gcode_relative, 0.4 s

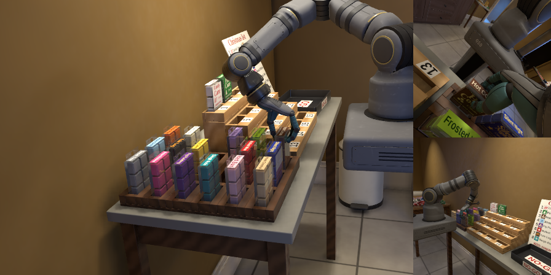R 332 49 883, 0 0 -100, -100 4 0, 20, tips 13 23 105, 18 56 105, 4 57 105. Base. Camera 131 1097 1259, 35 -88 -32, -94 -33 -10

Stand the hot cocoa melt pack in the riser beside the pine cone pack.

G91 G1 X0.0 Y0.0 Z66.7 A0.3 B0.2 C-11.9 S5.7
